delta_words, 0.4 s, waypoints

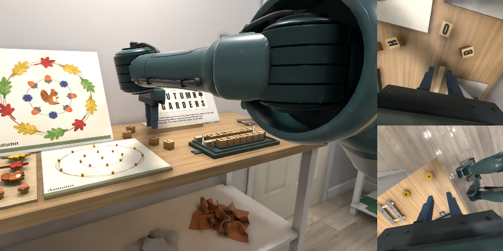R 381 142 776, 1 100 1, 23 1 -97, 32. L -119 200 799, 2 100 0, -53 1 85, 31. Base. Camera 234, 0 25 97, 100 -2 0

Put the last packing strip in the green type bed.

R tipaway 0 L left 3 down 16 away 2 tipaway 0 B500500500
